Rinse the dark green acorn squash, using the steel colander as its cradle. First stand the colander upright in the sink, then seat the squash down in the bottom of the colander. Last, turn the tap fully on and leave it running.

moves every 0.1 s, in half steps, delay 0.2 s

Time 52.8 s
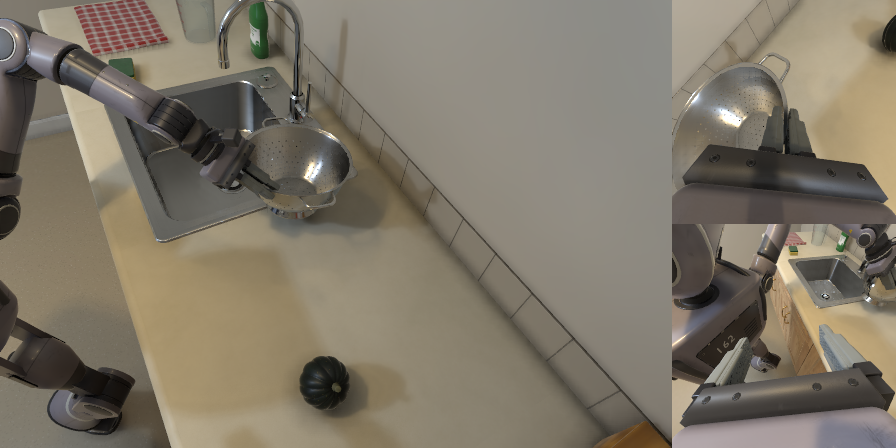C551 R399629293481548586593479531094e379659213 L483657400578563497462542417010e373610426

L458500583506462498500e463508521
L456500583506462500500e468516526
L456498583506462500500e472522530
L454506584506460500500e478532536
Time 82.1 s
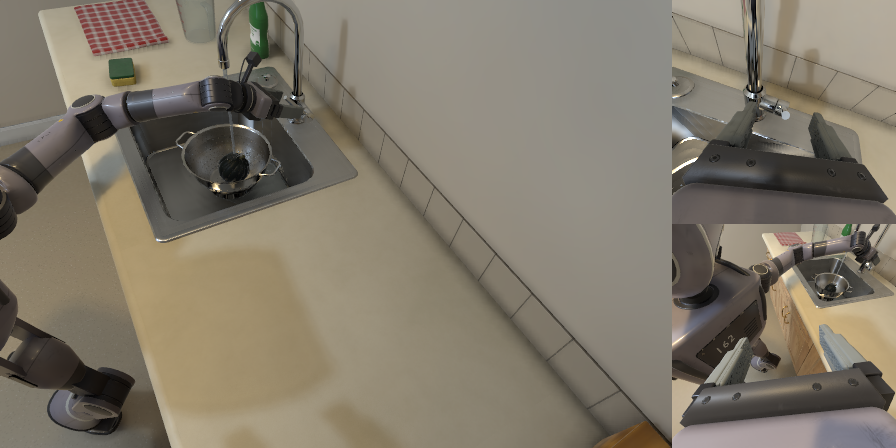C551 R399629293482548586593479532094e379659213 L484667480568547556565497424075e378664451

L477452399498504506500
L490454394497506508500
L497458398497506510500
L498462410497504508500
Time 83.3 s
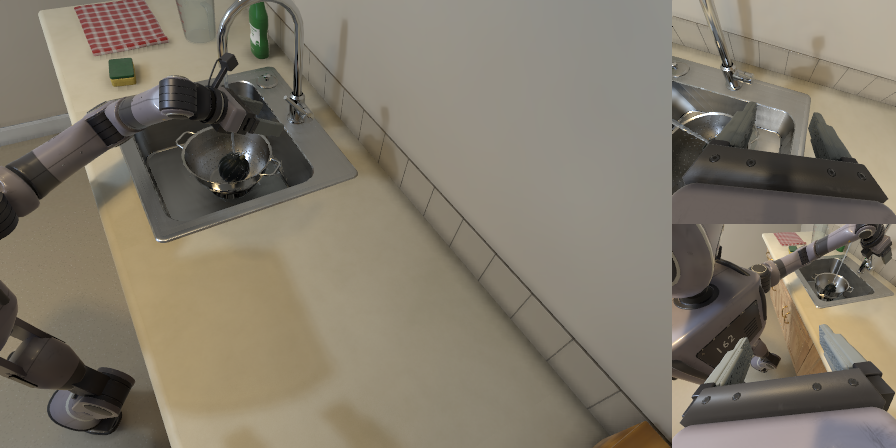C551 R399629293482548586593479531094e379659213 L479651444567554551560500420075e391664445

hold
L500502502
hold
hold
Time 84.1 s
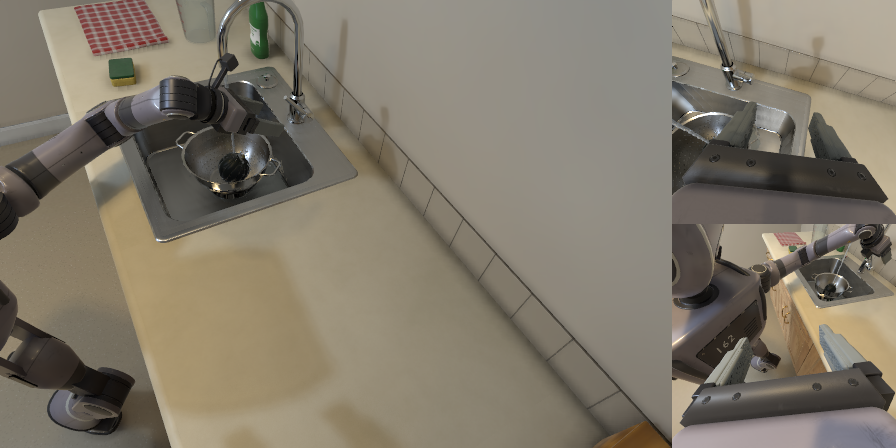C551 R399629293482548586593479531094e379659213 L479652445567554551560500420075e391664445

hold
hold
hold
hold
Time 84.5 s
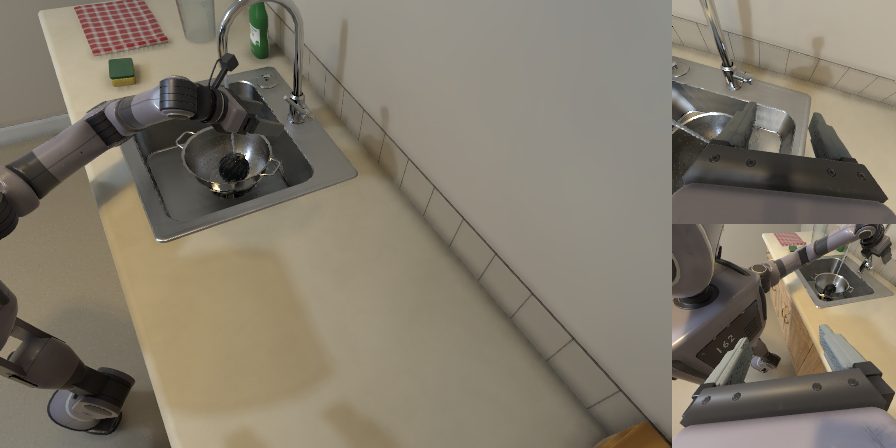C551 R399629293482548586593479531094e379659213 L479652445567554551560500420075e391664445

hold
hold
hold
hold
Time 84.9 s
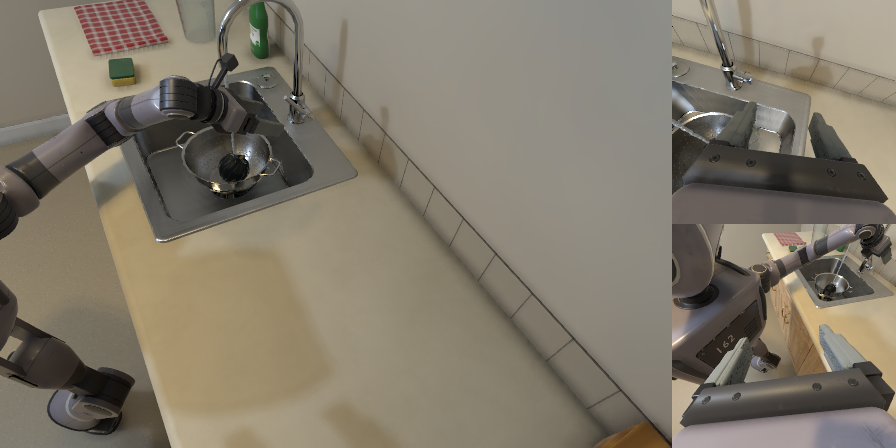C551 R399629293482548586593479532094e379659213 L479652445567554551560500420075e391664445

hold
hold
hold
hold
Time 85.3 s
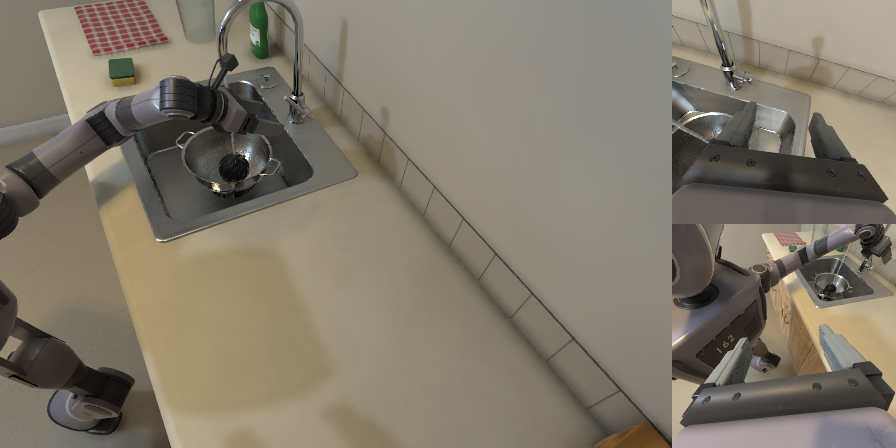C551 R399629293482548586593479532094e379659213 L479652445567554551560500420075e391664445

hold
hold
hold
hold
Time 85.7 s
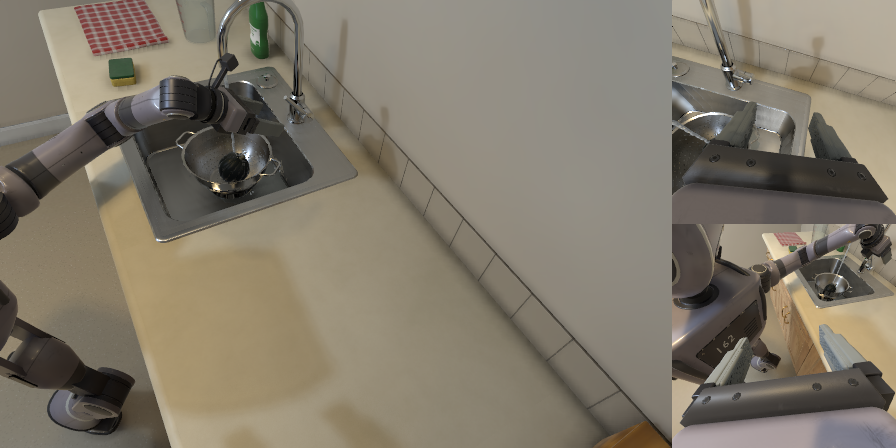C551 R399629293482548586593479531094e379659213 L479652445567554551560500420075e391664445

hold
hold
hold
hold
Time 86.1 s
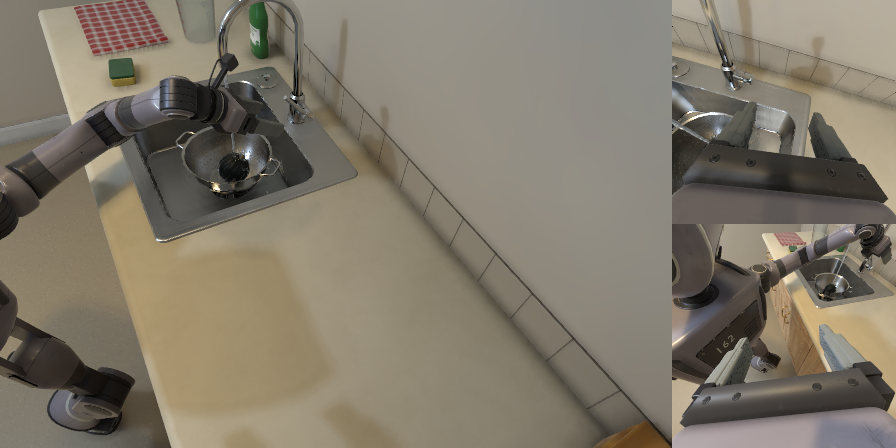C551 R399629293482548586593479531094e379659213 L479652445567554551560500420075e391664445

hold
hold
hold
hold
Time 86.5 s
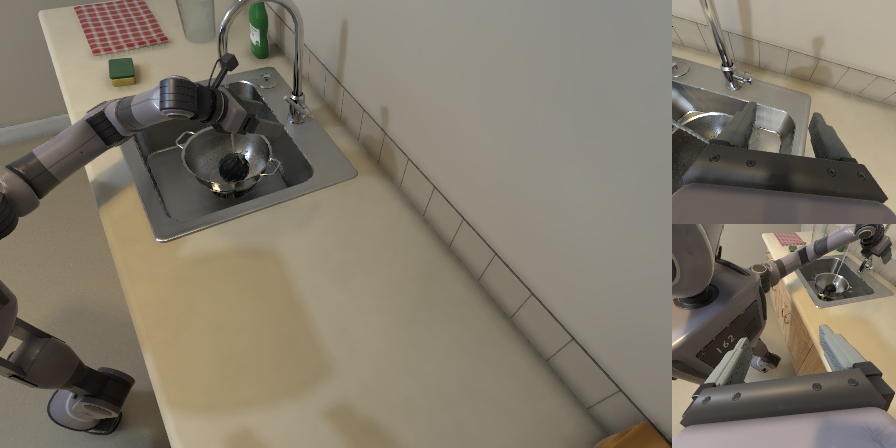C551 R399629293482548586593479531094e379659213 L479652445567554551560500420075e391664445

hold
hold
hold
hold
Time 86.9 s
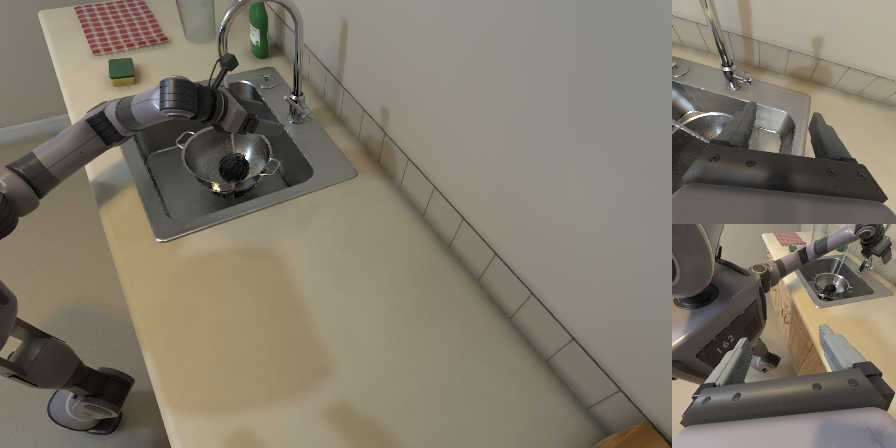C551 R399629293482548586593479531094e379659213 L479652445567554551560500420075e391664445

hold
hold
hold
hold
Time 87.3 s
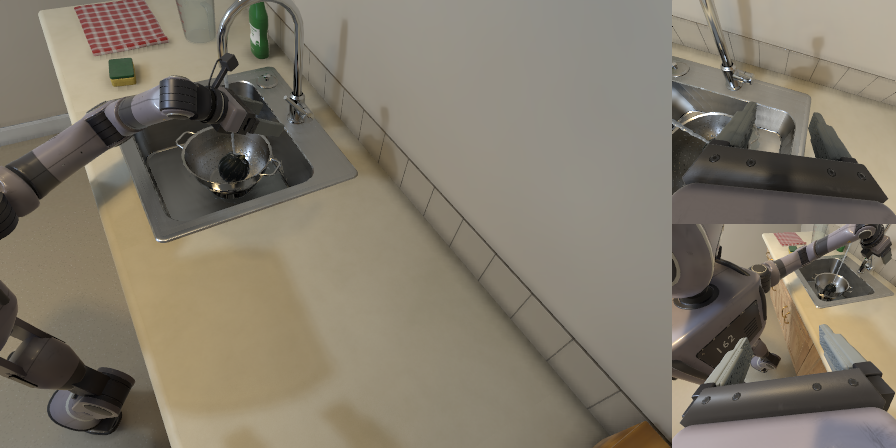C551 R399629293482548586593479531094e379659213 L479652445567554551560500420075e391664445

hold
hold
hold
hold
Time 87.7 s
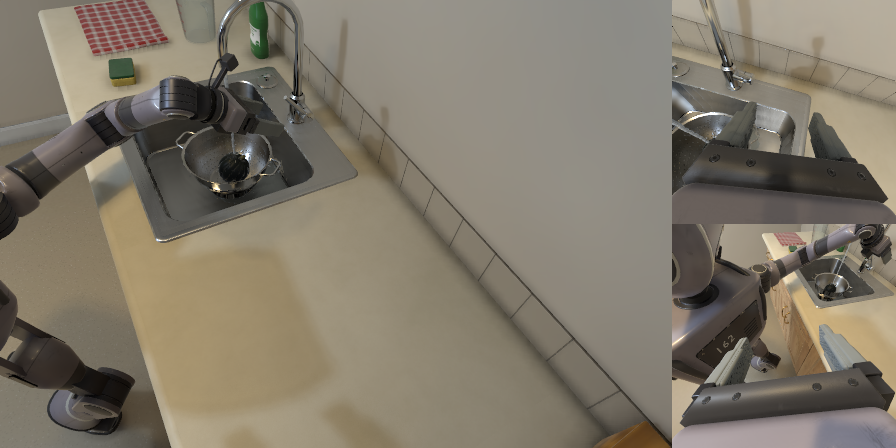C551 R399629293482548586593479531094e379659213 L479652445567554551560500420075e391664445

hold
hold
hold
hold
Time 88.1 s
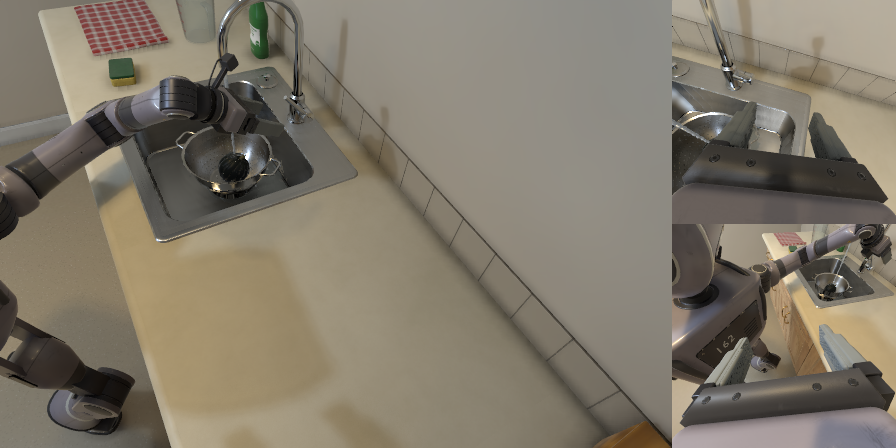C551 R399629293482548586593479531094e379659213 L479652445567554551560500420075e391664445

done
